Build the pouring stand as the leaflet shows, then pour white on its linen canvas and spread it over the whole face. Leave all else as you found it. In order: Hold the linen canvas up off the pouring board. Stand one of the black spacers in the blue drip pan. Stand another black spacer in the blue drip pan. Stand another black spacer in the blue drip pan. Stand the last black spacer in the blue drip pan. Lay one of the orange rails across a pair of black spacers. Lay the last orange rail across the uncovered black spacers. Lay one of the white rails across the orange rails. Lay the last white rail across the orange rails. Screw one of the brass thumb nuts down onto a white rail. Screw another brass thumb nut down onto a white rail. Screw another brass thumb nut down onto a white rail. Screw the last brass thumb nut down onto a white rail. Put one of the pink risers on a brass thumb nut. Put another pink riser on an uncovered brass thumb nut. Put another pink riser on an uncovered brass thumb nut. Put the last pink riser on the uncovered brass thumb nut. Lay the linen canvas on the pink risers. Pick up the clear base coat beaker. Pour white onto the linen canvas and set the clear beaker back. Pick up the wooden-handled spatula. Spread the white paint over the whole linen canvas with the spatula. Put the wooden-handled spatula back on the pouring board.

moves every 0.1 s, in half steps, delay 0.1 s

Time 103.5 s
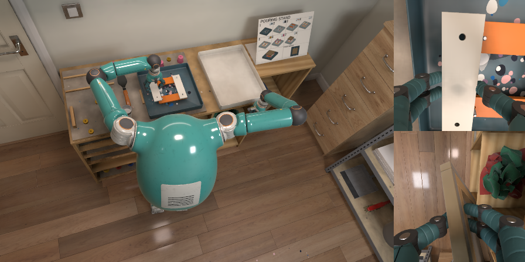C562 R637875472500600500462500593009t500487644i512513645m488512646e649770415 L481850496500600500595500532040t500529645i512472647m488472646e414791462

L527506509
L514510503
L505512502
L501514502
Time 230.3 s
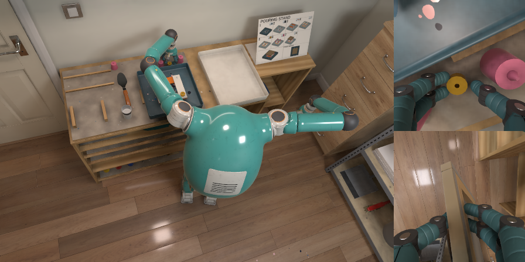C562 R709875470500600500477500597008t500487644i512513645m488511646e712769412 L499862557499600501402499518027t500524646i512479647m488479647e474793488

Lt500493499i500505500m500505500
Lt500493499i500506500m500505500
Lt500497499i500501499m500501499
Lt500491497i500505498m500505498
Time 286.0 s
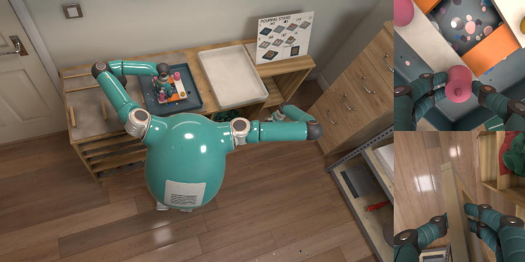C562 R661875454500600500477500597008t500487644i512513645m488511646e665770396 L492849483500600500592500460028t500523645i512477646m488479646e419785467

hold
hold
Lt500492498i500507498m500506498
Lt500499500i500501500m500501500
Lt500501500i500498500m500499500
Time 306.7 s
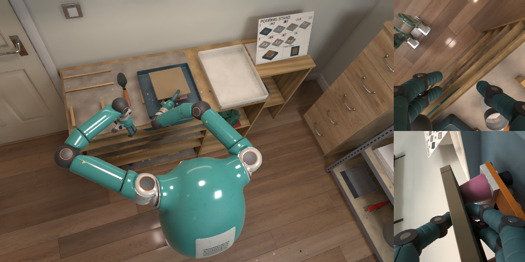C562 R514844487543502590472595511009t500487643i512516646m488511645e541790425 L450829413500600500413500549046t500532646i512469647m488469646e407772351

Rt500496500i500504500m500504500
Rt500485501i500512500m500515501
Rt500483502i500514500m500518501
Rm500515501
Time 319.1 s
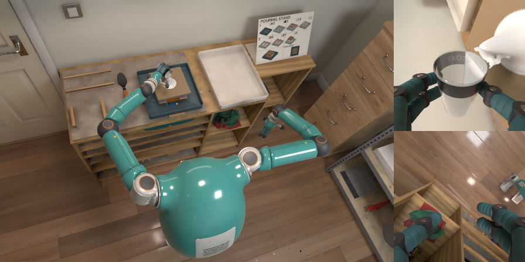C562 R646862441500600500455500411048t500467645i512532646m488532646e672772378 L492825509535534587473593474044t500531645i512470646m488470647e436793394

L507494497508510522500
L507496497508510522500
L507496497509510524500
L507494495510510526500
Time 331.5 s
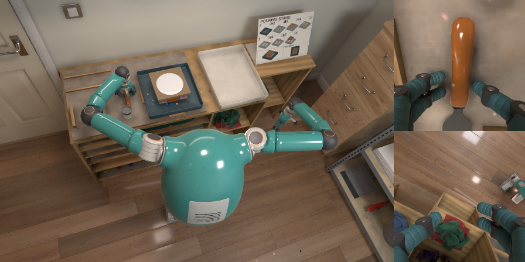C562 R670862453500600500437500422048t500467645i512532646m488532646e682772386 L438861489498599511405502468037t500527645i512473647m488474646e414797412

L497500499t500496500
Lt500495500m500505500
Lt500496499i500504499
Lt500499500i500501500
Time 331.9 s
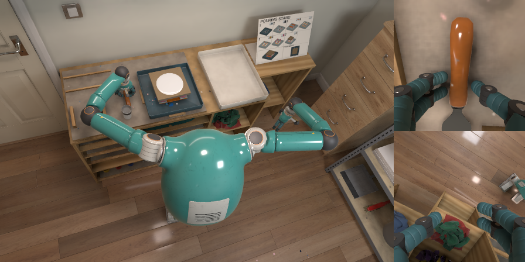C562 R670862453500600500437500422048t500467645i512532646m488532646e682772386 L438861489498599511405501468030t500524645i512477647m488477647e414797412

hold
hold
hold
Lt500495500i500505500m500505500
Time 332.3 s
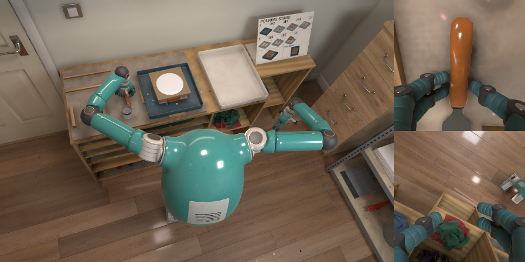C562 R670862453500600500437500422048t500467645i512532646m488532646e682772386 L438861489498599511405502468028t500523645i512478647m488478647e414797412

hold
Lt500495500i500506500m500505500
Lt500496499i500503499m500503499
Lt500487495i500510496m500509497
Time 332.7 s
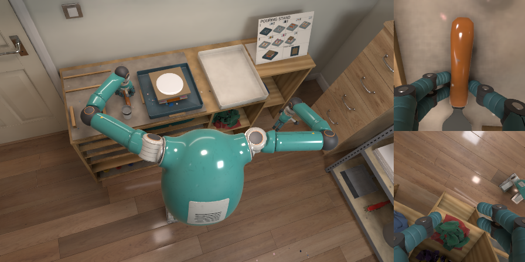C562 R670862453500600500437500422048t500467645i512532646m488532646e682772386 L438861489498599511405502468022t500520646i512481647m488481647e414797412

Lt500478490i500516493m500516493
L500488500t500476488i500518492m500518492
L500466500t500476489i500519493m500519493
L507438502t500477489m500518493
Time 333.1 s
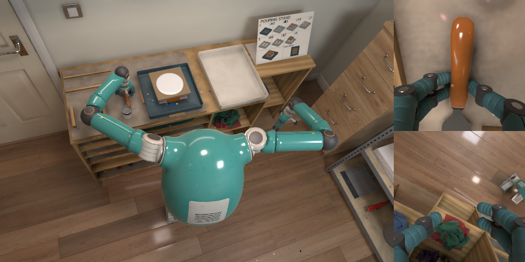C562 R670862453500600500437500422048t500467645i512532646m488532646e682772386 L438861489498599511405502468019t500518645i512482646m488482646e414797412

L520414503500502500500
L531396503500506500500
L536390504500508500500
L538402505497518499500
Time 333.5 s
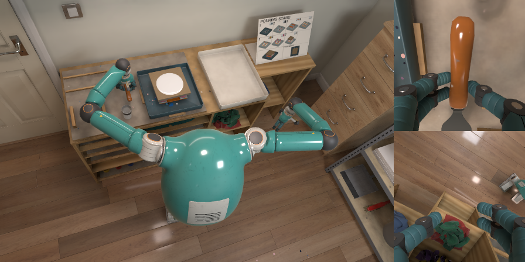C562 R670862453500600500437500422048t500467645i512532646m488532646e682772386 L442843489498599512405502470017t500517644i512483646m488483646e414791414

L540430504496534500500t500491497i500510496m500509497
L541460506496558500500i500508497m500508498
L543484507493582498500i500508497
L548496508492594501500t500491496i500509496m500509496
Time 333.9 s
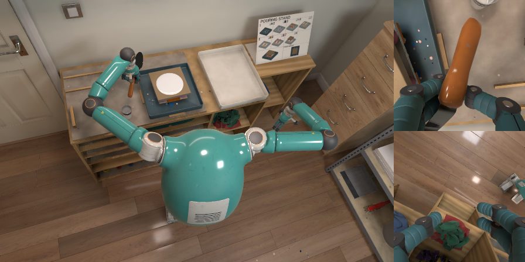C562 R670862453500600500437500422048t500467645i512532646m488532646e682772386 L450828490501600510400501495000t500501639i512496642m488495642e418786419

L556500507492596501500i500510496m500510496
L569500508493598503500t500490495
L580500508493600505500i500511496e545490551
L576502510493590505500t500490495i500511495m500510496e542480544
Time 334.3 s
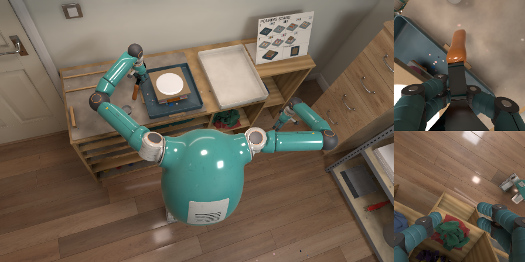C562 R670862453500600500437500422048t500467645i512532646m488532646e682772386 L462827491504600502420502561000t500501639i512496643m488496643e424788428

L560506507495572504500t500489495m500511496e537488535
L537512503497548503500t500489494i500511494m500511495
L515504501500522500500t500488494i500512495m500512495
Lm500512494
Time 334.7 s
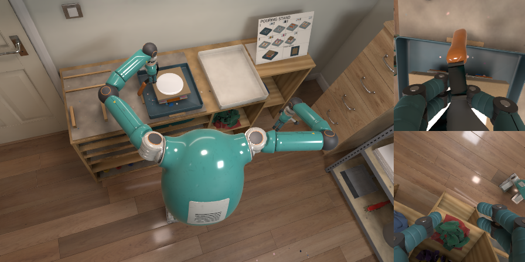C562 R670862453500600500437500422048t500467645i512532646m488532646e682772386 L475828493500600497463503593000t500500640i512497644m488497644e432786436

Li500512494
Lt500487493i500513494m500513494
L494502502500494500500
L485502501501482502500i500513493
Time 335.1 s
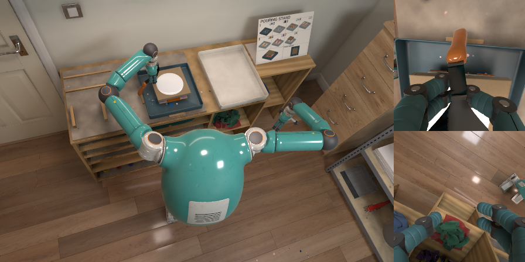C562 R670862453500600500437500422048t500467645i512532646m488532646e682772386 L476829493500600497465503594000t500500641i512497644m488497644e432786436

L474502499501470502500t500487492i500514493m500514493
L465502498501460502500
L460504500500454500500t500486492
L457506499500450500500
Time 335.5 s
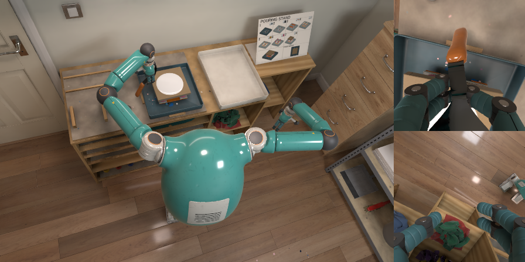C562 R670862453500600500437500422048t500467645i512532646m488532646e682772386 L471829493500600498447502585000t500500641i512497644m488497644e430786434

L457506499501450502500
L457504499501450502500
L457504499501448502500
L457504499501448502500
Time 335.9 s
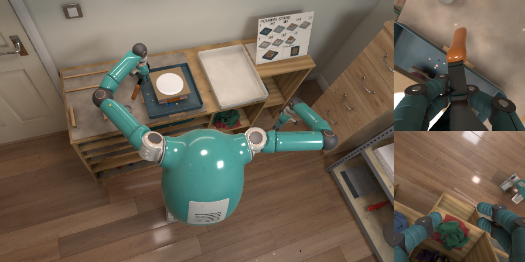C562 R670862453500600500437500422048t500467645i512532646m488532646e682772386 L462830493501600498420502560000t500500641i512497645m488497644e426786429

L458504501501450502500
L457504499501450502500
L457504499503450501500
L457504499503450501500
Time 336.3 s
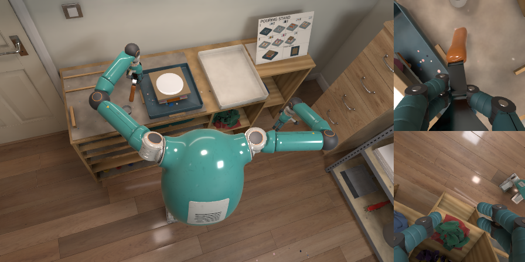C562 R670862453500600500437500422048t500467645i512532646m488532646e682772386 L452831493500600499403501526000t500500641i512497645m488497644e423786426

L458504501500450500500
L460506500500450500500
L463508499501454502500
L471512498501462502500
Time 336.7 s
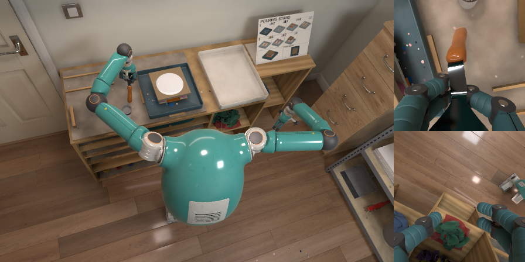C562 R670862453500600500437500422048t500467645i512532646m488532646e682772386 L443832493501600500401501489000t500500641i512497645m488497644e420786423

L480520499501476502500
L489528500500490500500
L494534502
L497536503
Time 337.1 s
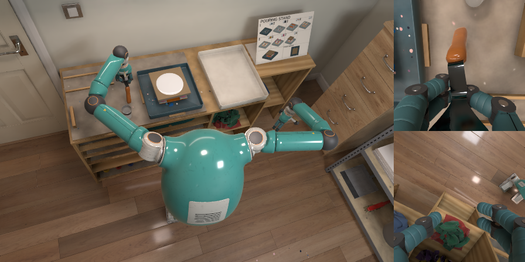C562 R670862453500600500437500422048t500467645i512532646m488532646e682772386 L439836492500600500405500470000t500500641i512497645m488497644e419787421

L496534512
L494532524
L491530531
L489530532
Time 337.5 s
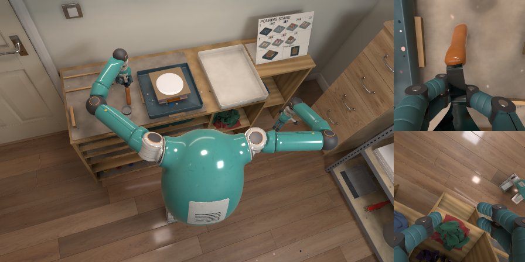C562 R670862453500600500437500422048t500467645i512532646m488532646e682772386 L438844495500600500405500470000t500500641i512497645m488497644e420790423

L490532530
L492534529
L491536527
L491538522
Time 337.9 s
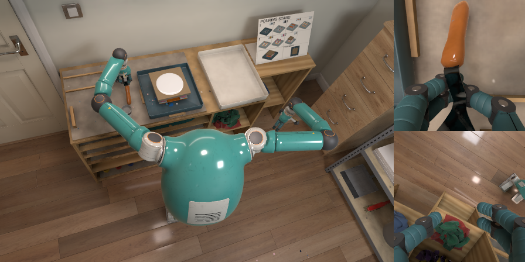C562 R670862453500600500437500422048t500467645i512532646m488532646e682772386 L435851502500600500405500470000t500500641i512497645m488497644e425794428

L494538517
L495534515
L496530512
L497528510
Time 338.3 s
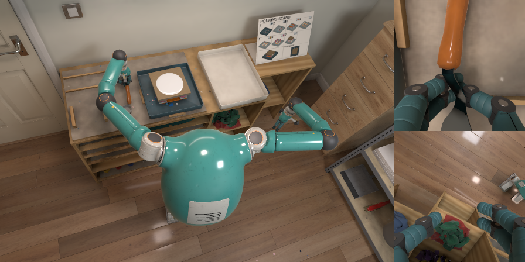C562 R670862453500600500437500422048t500467645i512532646m488532646e682772386 L434859506500600500405500470000t500500641i512497645m488497644e428798432

L498520505
L499508503
hold
L500500500
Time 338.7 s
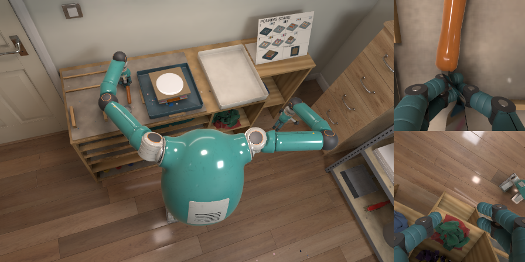C562 R670862453500600500437500422048t500467645i512532646m488532646e682772386 L433863507500600500405500470000t500500641i512497645m488497644e430800433

hold
L500500500501500497500
L500500500505500490500
L500500500507500480500
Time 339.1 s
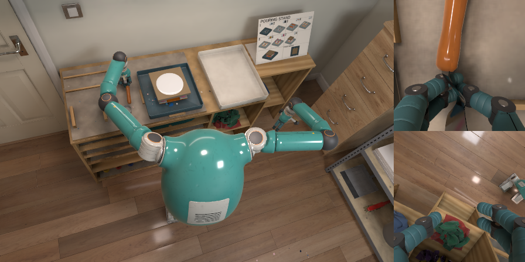C562 R670862453500600500437500422048t500467645i512532646m488532646e682772386 L434863507501600500405501470000t500500641i512497645m488497644e430800433

L500500500509500473500
L503500501509500469500
L503500501509500469500
L501500502509500469500
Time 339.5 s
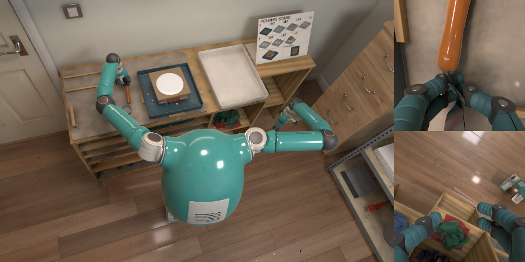C562 R670862453500600500437500422048t500467645i512532646m488532646e682772386 L434863508518598506406519470000t500500641i512497645m488497644e427802429

L500500500508500471500
L502500499508500476500
L503500501507500480500i500514493
L500500500504500488500
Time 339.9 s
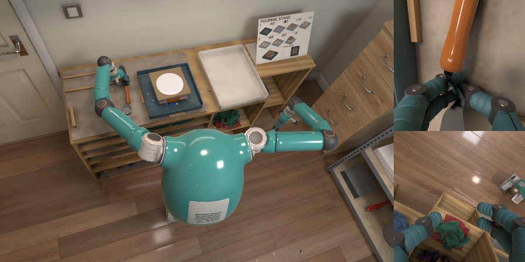C562 R670862453500600500437500422048t500467645i512532646m488532646e682772386 L435863508538591512413540472000t500499641i512497645m488497644e426805427

hold
Lt500489493i500512493m500512494
Lt500493496i500509496m500509496
hold
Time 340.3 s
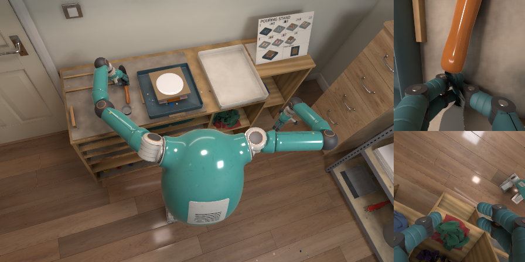C562 R670862453500600500437500422048t500467645i512532646m488532646e682772386 L435863508543589514415546473000t500500641i512498645m488497644e426806427

Lt500492496
hold
L501500497
hold
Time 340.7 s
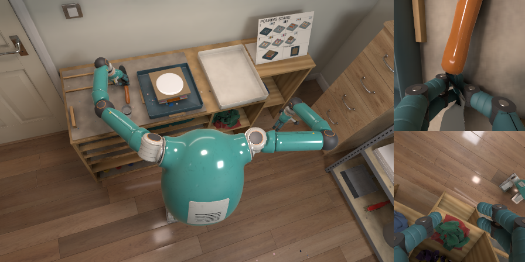C562 R670862453500600500437500422048t500467645i512532646m488532646e682772386 L435863508543589514415545473000t500501642i512497645m488497645e426806427

hold
Lt500490495i500510495
hold
Lt500491495
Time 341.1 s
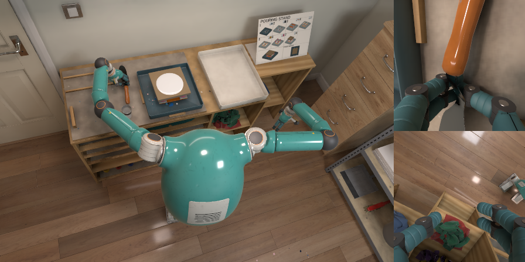C562 R670862453500600500437500422048t500467645i512532646m488532646e682772386 L435863508543589514415545473000t500500642i512497645m488497645e425806426

L500498500t500500499i500502498m500502498
L500494500t500516503i500487501m500487501
L500492500t500521503i500480501m500482501
L500494500t500525504
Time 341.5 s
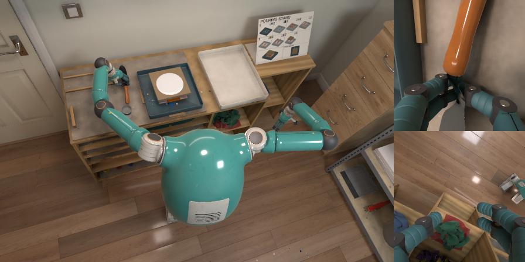C562 R670862453500600500437500422048t500467645i512532646m488532646e682772386 L435862508543589514415545473000t500503642i512495645m488495645e425805426

L500496500t500517502i500484501m500485501
Lt500515502m500490501
L497502499498500505500t500513501i500495500
L497502499497500510500t500513501
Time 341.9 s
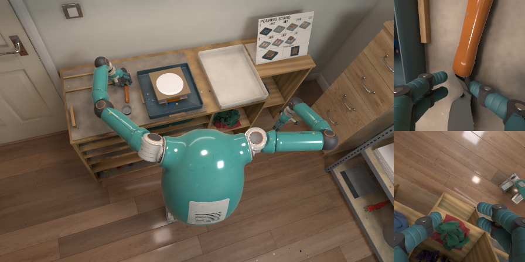C562 R670862453499600500437500422048t500467645i512532646m488532646e682772386 L436861508543589514415546473029t500522644i512475647m488475646e425805426

L497502497495500515500t500513502
L498502494493500520500t500512502
L499504492492500524500
L498506490491500527500
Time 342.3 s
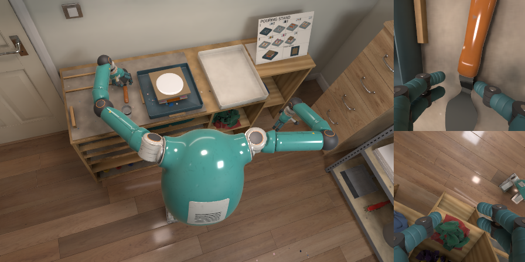C562 R670862453500600500437500422048t500467645i512532646m488532646e682772386 L435860507534593511411536472040t500530645i512473646m488473647e425803427

L498508488490498530500
L499510487490500530500t500504501
L502508489491500527500t500502501
L503508490492500524500t500500501
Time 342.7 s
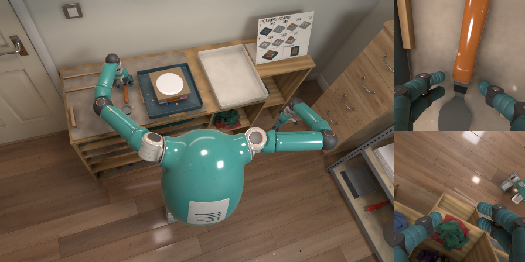C562 R670862453500600500437500422048t500467645i512532646m488532646e682772386 L435861505514599505406515470044t500534646i512473646m488473647e425800427

L502506493494500517500t500499501
L502504495495500510500t500498501
L500502496498500505500t500497500
Lt500496500
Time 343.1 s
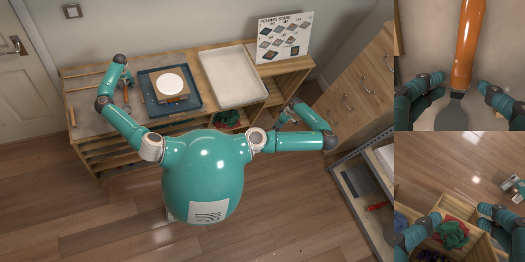C562 R670862453500600500437500422048t500467645i512532646m488532646e682772386 L435862503500600500405501470043t500533647i512473646m488473647e426799429

Lt500496499
Lt500496499
hold
L502498493506504500500
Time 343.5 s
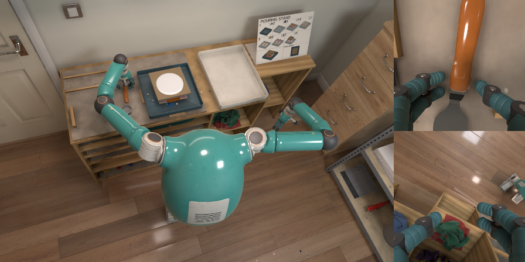C562 R670862453500600500437500422048t500467645i512532646m488532646e682772386 L435862503500600500405500470040t500530646i512473646m488473647e426799429

L503494486511510500500
L503492480511512502500
L506492476511512500500
L507496474509510501500
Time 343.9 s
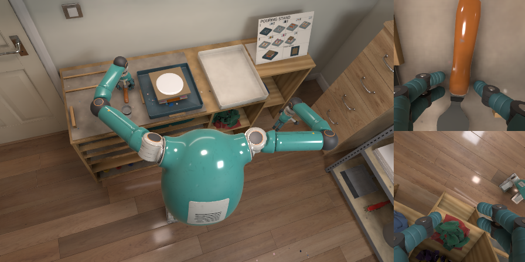C562 R670862453500600500437500422048t500467645i512532646m488532646e682772386 L435861501499600506403501475038t500528646i512473646m488473647e422798424

L505496474509508501500
L503498486
hold
hold
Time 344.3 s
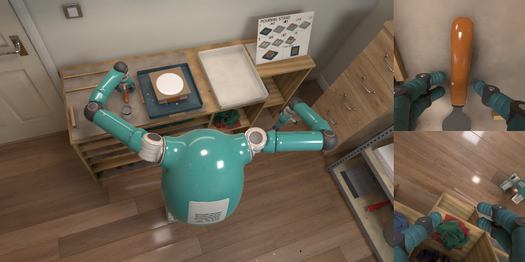C562 R670862453500600500437500422048t500467645i512532646m488532646e682772386 L436861496499599512402501481038t500528646i512473646m488473647e417797417

hold
Lt500495500i500504500m500505500
Li500505500
L499500498
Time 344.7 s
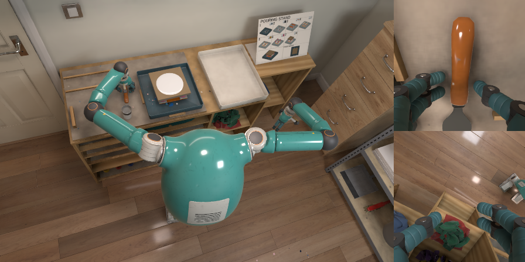C562 R670862453500600500437500422048t500467645i512532646m488532646e682772386 L437861496499599512402502481037t500527646i512473646m488473647e417797417

Lt500495498i500503499m500504499
Lt500499500i500501500m500501500
hold
hold
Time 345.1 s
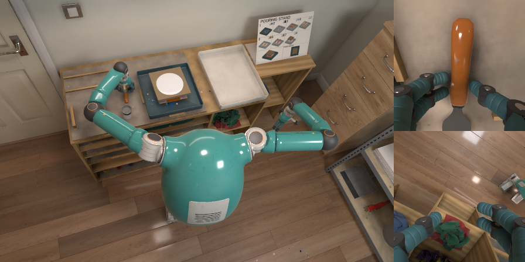C562 R670862453500600500437500422048t500467645i512532646m488532646e682772386 L437861496499599512402502481026t500522645i512478646m488478646e417797417

hold
Lt500496500i500504500m500504500
Lt500495500m500505500
Lt500495500i500505500m500505500
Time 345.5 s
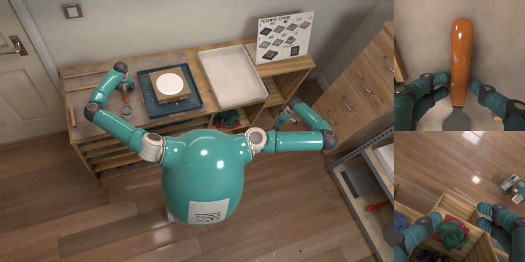C562 R670862453500600500437500422048t500467645i512532646m488532646e682772386 L436861496499599512402502481027t500522646i512478646m488478647e417797417

Lt500496498i500502499m500503499
Lt500487495i500509497m500510497
Lt500478490i500516494m500516493
Lt500476489i500518493m500519492
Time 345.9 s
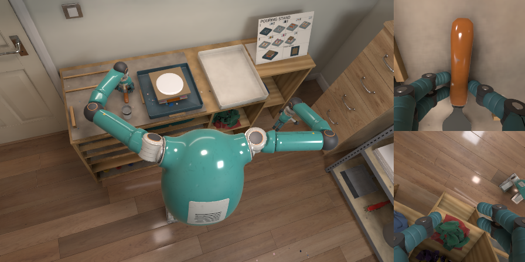C562 R670862453500600500437500422048t500467645i512532646m488532646e682772386 L436861496499599512402502481022t500520645i512480646m488481647e417797417

L500494500i500519493m500520492
L500486500t500477489m500519493
L500474500
L500470500
